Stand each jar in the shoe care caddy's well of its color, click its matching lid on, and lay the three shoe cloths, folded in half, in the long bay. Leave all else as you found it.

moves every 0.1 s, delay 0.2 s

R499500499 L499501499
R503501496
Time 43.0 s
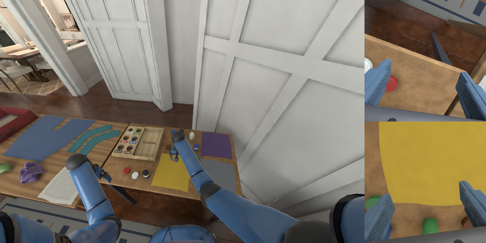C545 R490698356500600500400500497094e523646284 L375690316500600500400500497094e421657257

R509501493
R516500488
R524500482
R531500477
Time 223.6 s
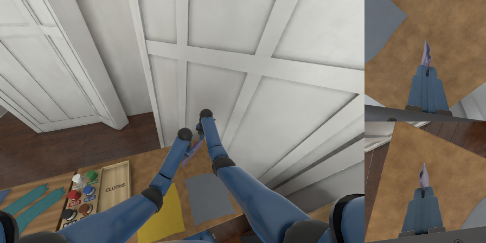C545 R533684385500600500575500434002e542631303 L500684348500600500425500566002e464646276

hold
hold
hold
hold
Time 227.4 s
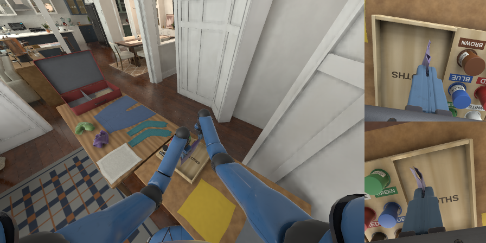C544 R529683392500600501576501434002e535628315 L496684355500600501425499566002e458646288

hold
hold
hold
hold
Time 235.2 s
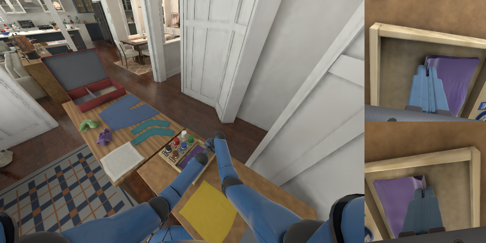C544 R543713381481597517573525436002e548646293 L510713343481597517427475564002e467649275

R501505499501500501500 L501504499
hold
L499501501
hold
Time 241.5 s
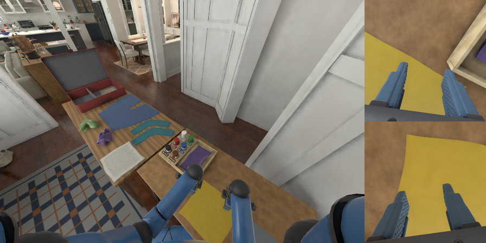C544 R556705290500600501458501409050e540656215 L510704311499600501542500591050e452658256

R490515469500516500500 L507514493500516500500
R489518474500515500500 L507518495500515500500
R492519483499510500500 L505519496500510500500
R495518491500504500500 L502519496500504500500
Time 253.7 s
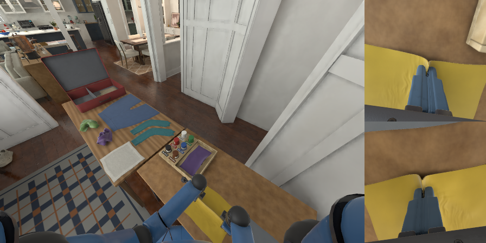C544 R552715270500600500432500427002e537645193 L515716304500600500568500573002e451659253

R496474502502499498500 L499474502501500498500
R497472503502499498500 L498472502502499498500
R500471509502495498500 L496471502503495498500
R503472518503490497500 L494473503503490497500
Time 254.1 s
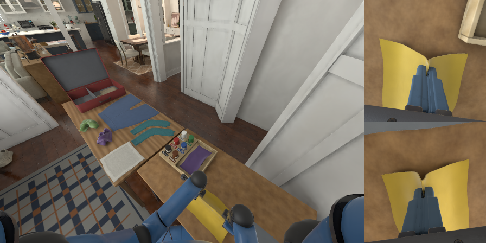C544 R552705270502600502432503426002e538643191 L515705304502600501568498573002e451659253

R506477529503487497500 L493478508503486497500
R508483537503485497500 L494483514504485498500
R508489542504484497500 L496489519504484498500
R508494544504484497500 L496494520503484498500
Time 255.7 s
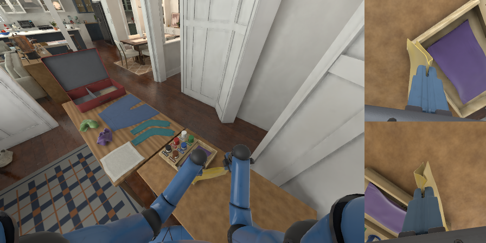C544 R562684335498599514512514402002e547660257 L513684329498599515488485598002e460654267

R486500545501484499500 L495500518500484500500
R483501544501484500500 L494500518500484499500
R479500542500484500500 L492501518500484499500
R477500541500484500500 L490501517500484500500
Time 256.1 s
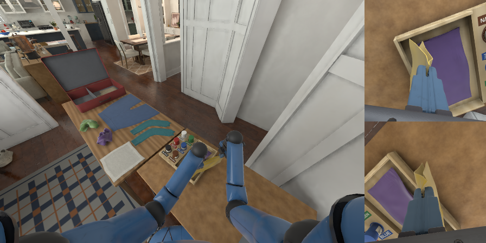C544 R558684355495599513536514408002e549655275 L512684337494599514464485592002e463651272

R473501539501484500500 L488501515500484500500
R470501537501484500500 L487501514500484500500
R468501534501485500500 L485502513500484500500
R468502531500486500500 L485501512500485500500
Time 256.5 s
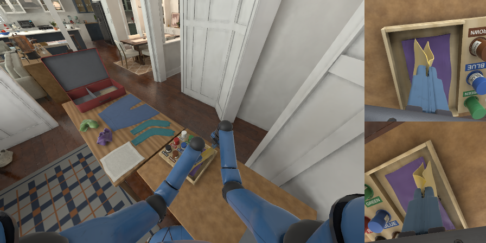C544 R549683373492599512558514420002e547647291 L508683344492599512443485581002e464648277

R471502526500489500500 L484501513500490500500
R476501521501494500500 L483501514500494500500
R480501517 L483502514
R483502514500499500500 L484502513
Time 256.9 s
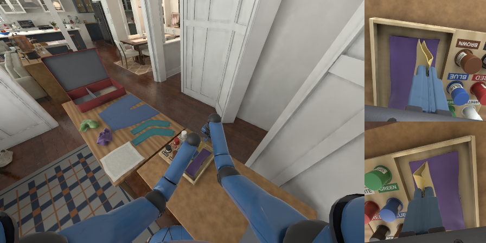C544 R536683386490599510573514433002e542638303 L502683349489599510427485567002e463647281

R487502512 L486501512
R489502511 L489501511
R491502509 L491502509
R493501507 L493502506
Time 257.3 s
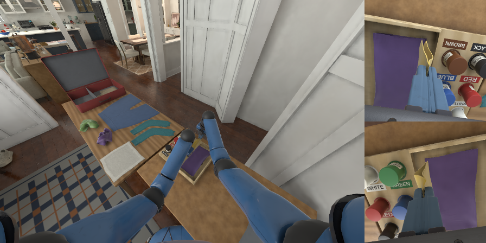C544 R529683392489599510574514435002e539633309 L496683355489599510426486565002e461646283

R496502504
R498502503 L498501501
hold
R499501502
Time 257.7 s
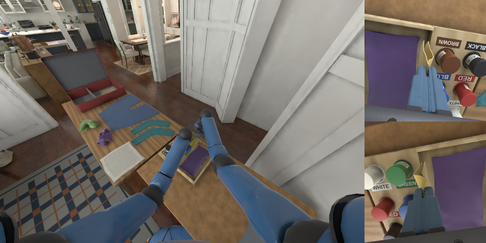C544 R526683395489599510574514435002e538630311 L493683357489599510426485565002e460646285

hold
hold
R499503502
R499503503
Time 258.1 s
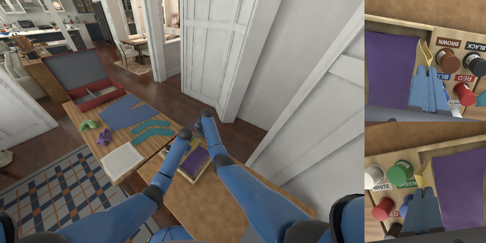C544 R526683395489599510574515435002e538630311 L493683357489599510426485565002e460646285

hold
hold
hold
hold
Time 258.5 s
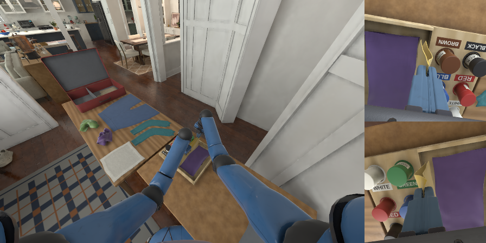C544 R526683395489599510574515435002e538630311 L493683357489599510426485565002e460646285

hold
hold
hold
hold
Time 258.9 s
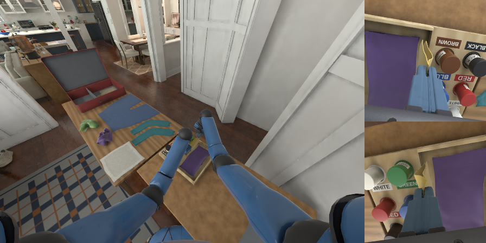C544 R526683395489599510574515435002e538630311 L493683357489599510426485565002e460646285

hold
R499505502 L498505502
R498508503 L498508502
R497511503 L497511502
R497513503 L497513503
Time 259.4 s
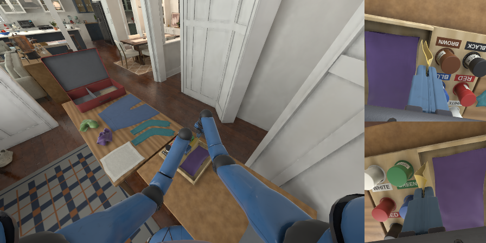C544 R526684395489599510574515435002e538630312 L493684357489599510426485565002e460646285

R500516501 L500516500
R504517498 L504517497
R508517495 L507516494
R510515493 L510514492
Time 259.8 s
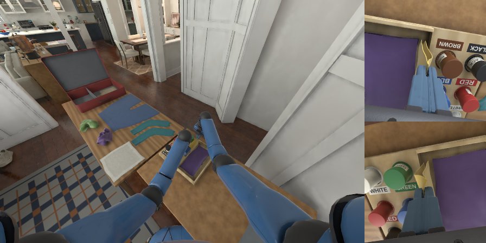C544 R526688395489599510574514435002e537630312 L492688358489599510426485565002e460647284

R511515492501500501500 L511514491500500501500
R510515492 L510515491501500502500
R510516492501500502500 L510516491
R510516492501500502500 L510516491502500501500
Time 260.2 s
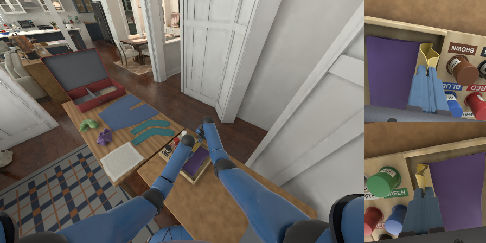C544 R529694392489599510574515435002e540634307 L496694355489599510426485565002e461648281

R510515492502500502500 L510515491502500502500
R510515492502500502500 L509515492502499503500
R510516492502500502500 L509515491502499502500
R510516492502500502500 L510515491502500502500
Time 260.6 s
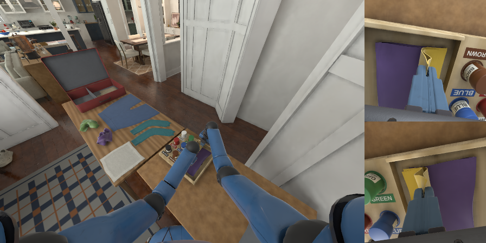C544 R535701387486598513574519435002e543640302 L502701350486598513427481565002e462649278

R510515493502500502500 L510515491502500502500
R510516492502500502500 L510515492502500502500
R510515492502499502500 L509515492502500502500
R510515493502500502500 L509514492501500502500
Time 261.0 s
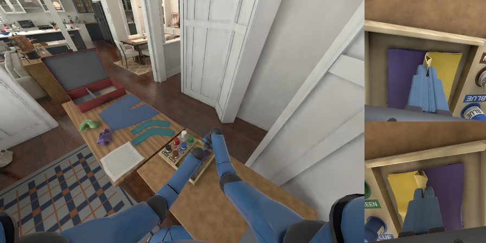C544 R540707383482597516573524435002e546644296 L507707345482597516427476564002e464649275

R508513494502500502500 L508513493501500502500
R507511495 L506511494
R504509496501500501500 L504508495501500501500
R502507498 L502506497
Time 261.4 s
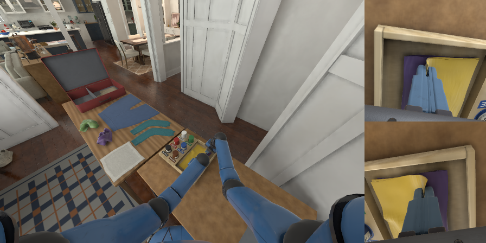C544 R544713380479596518572527436002e548647291 L511712342479596518428473563002e467649274

R501504500 L501504499
hold
hold
hold
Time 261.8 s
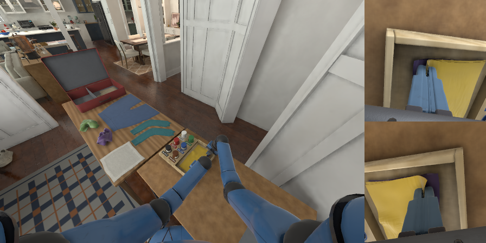C544 R546715378478596520572529437002e549648289 L513715340478596519428471563002e468649273

hold
hold
R500501501
hold
hold
R499501501
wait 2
R501502499 L501502499
R503503498500500500520 L503502497500500500520
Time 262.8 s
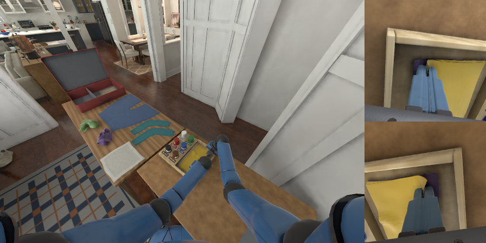C544 R546715378478596519572529437002e549649289 L513715340478596519428471563002e468649273

R502502499 L502501498
R500500500 L500500500
hold
R499501501 L499500501
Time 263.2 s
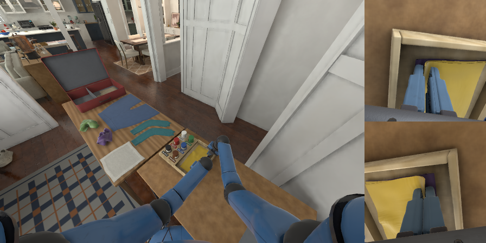C544 R547715377478596520572529437012e549649288 L514715339478596519428471563017e468649273

R500499500 L499498500
R501495500 L501495499
R502491499499500499500 L502491498499500499500
R503488498497500497500 L502488498497500497500
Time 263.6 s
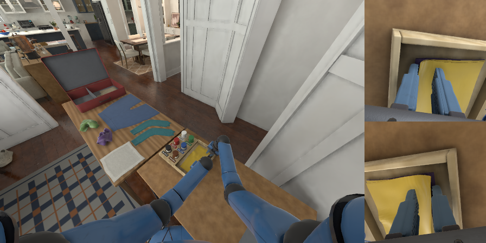C544 R547714376478596520572529437022e549649287 L514714339478596519428471563022e468649273

R502486498495500494500 L502485498495500494500
R501484499493500492500 L501484499493500492500
R500485500491500490500 L500485500492500491500
R499487501491500490500 L499487501491500490500
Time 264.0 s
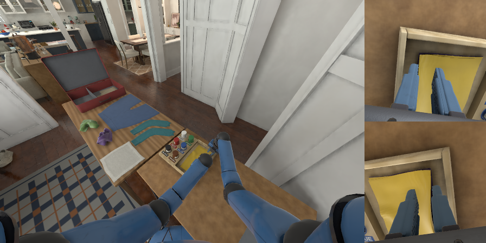C544 R549708375484598515573522435022e548649288 L515708338484598514427479565022e467649273

R499491501492500491500 L499490502492500491500
R499494502493500493500 L500493501494500493500
R499497501496500496500 L499497500496500496500
L499500501
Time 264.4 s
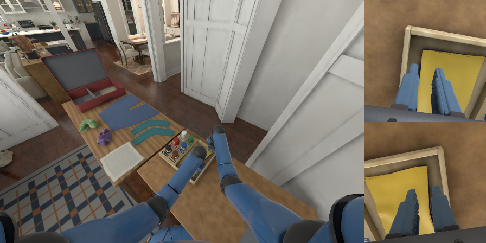C544 R549702375498600502575503434022e546645294 L516702337497600503425496566022e465649275

hold
hold
R499502502
B500500495
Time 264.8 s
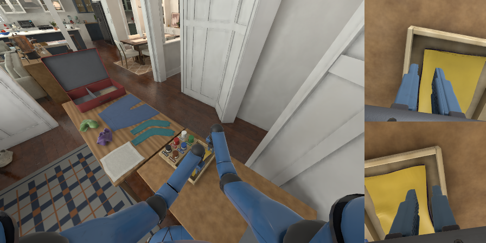C544 R549701375500600500575500434022e545644296 L516701337500600500425500566022e464649276

B500500486
B500500476
B500500466
B500500457
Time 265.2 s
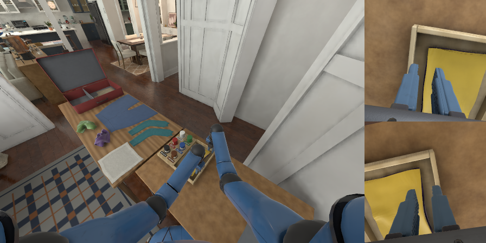C544 R549701375500600500575500434022e545644297 L516701337500600500425500566022e464649276

B500500449
B501501440
B502502433
B502502429
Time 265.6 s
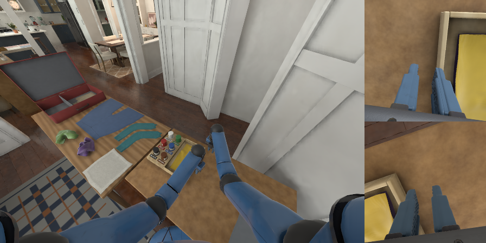C544 R549702374500600500575500434022e545644294 L516702336500600500425500566022e464649274

B500501426
B499499423
B498498422
B499499423
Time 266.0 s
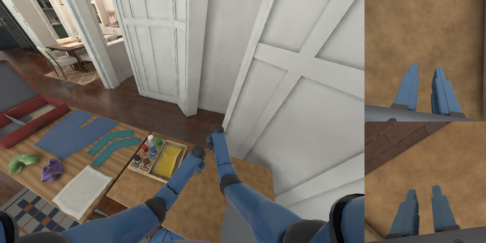C545 R549702370500600500575500434022e544645290 L516702333500600500425500566022e463650268

B499500425
B500500426
B500499427
B500499432
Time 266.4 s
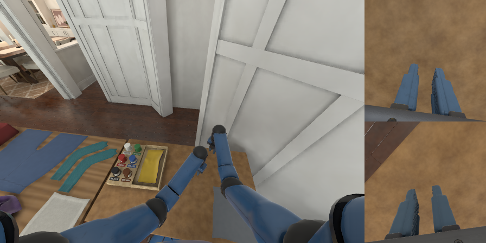C546 R554701368501600500575499434022e551646285 L521701330500600499425501566022e470649264

B500499438
B500500446
B501501455
B501501464
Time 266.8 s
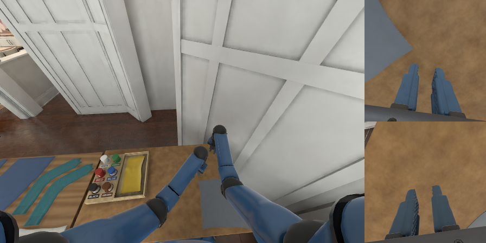C545 R553701368500600500575500434022e548646287 L520701331499600500425499566022e467649266

B500500472
B500500481
B500500491
hold
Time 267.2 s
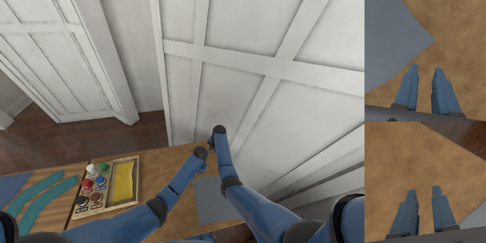C545 R553701368500600500575500434022e550646285 L520701330500600500425500566022e469649266

hold
hold
hold
hold
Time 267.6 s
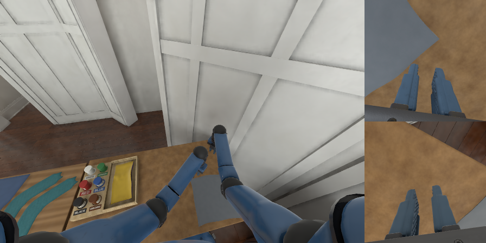C545 R553701368500600500575500434022e551646285 L520701331500600500425500566022e469649266

R503500491500502500528 L500501494500502500528
R505501483500504500500 L499502490500504500500
R508503475500507500500 L498503484500507500500
R510504468500510500500 L498503480500510500500
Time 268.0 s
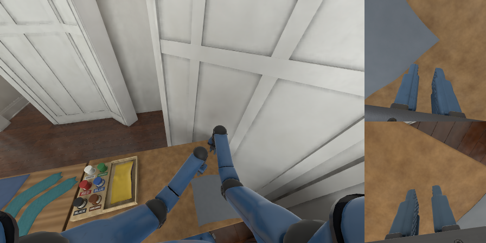C545 R554701366500600500574500432022e551647284 L520701329500600500427500568022e469650266

R513504461500512500500 L498504477500512500500
R514505457500513500500 L499505475500513500500
R513506456500513500500 L499506475500513500500
R513506456500514500500 L500506476500514500500
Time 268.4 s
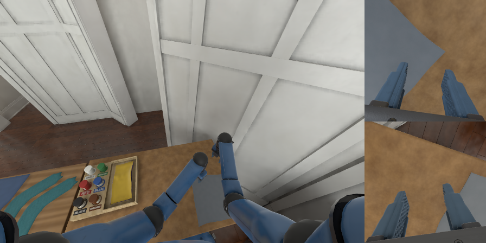C545 R559703352500600500562500421050e552653272 L519703321500600500438500578050e466652261

R512506456500514500500 L500505476500514500500
R512506456499513500500 L500505476500513500500
R511506455499513500500 L501506477500513500500
R510507455500514500500 L502508477500514500500
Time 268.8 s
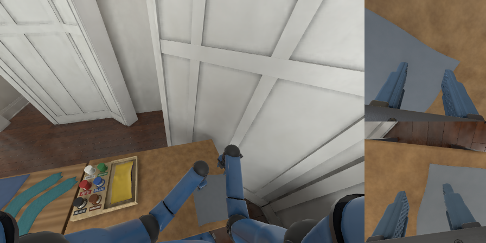C545 R563705335500600501546501411050e552658254 L519705312500600500454500589050e462655254

R509512457500514500500 L501512479500514500500
R508517460500513500500 L501516482500513500500
R506520467499510500500 L501520485500510500500
R504521475499507499500 L501521487500507500500
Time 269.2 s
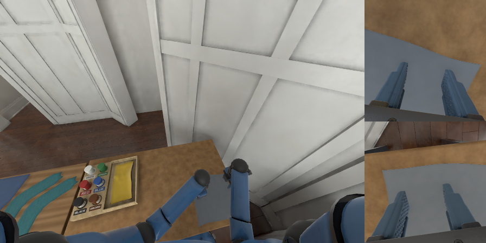C545 R568708316499600501527501404050e549660236 L519708303500600500473500596050e459657248

R502518484 L500518489
R501513491 L501512492
R500507495 L501506496
L500502498
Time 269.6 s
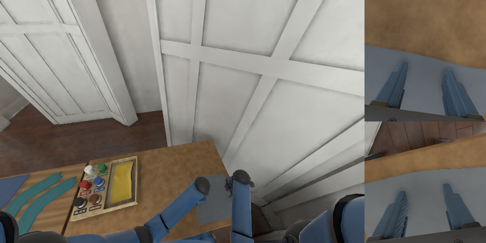C545 R570716305500600500516500401050e546659226 L520716297499600500484500599050e457658245

hold
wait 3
R501500498 L500500498
R501500497 L501500497
R501500497 L501500497
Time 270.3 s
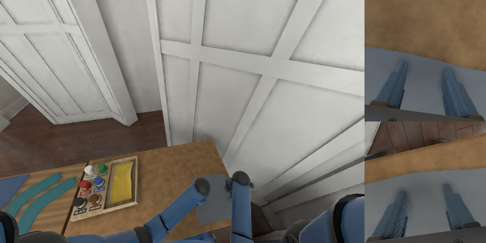C545 R569718304500600500516500401050e546659225 L520718296500600500484500599050e456658245

hold
hold
hold
R500502500 L500501501
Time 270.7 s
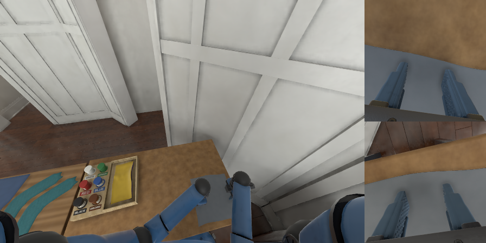C545 R570718303500600500516500401050e545659225 L520718296500600500484500599050e456658245

R499502503 L499503503
R499502503 L499504503
R500503501 L500504502
L500503500
L500503499
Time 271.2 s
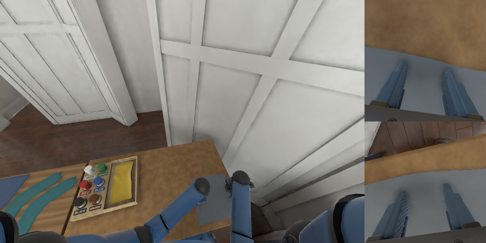C545 R570718305500600500516499401050e546659225 L520719297500600500484500599050e457658245

R500501498 L500504498
R500502498 L500504498
L500503499
R500502499 L500503499
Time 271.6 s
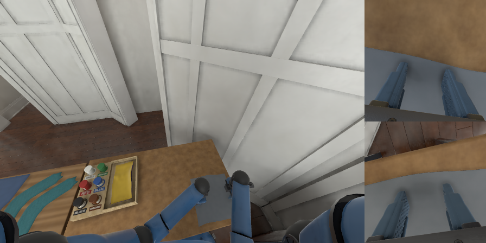C545 R570719305500600500516500401050e546659226 L520720297500600500484500599050e457658246

L500504499
R500502499501500500494 L500504499500500500494
hold
L500503499
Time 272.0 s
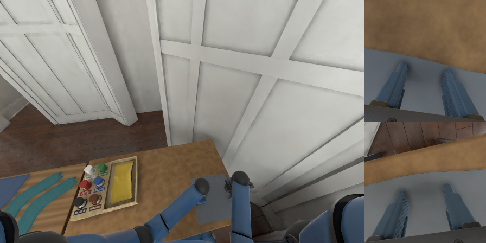C545 R570719305500600500516500401050e546659226 L520721297500600500484500599050e457658246

hold
hold
L500504499500500500497
R500502499500500500494 L500503499500500500494
